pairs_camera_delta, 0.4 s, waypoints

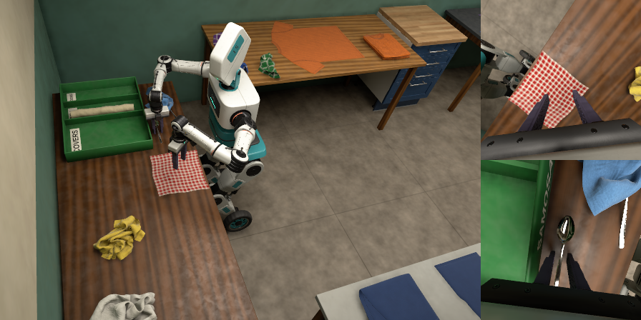R -481 -169 2209, -12 65 75, 92 -20 32, 30. L -299 10 1861, -13 66 74, -43 64 -64, 60. Base. Camera 1606, 12 -66 -74

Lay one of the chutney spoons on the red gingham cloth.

R: position x=+0 y=+0 z=+0 rotation rx=-0.1 ry=+0.3 rz=+0.4 grip=-10 | L: position x=+0 y=+0 z=+0 | base forward=+0 left=+0 turn_left=+0.0
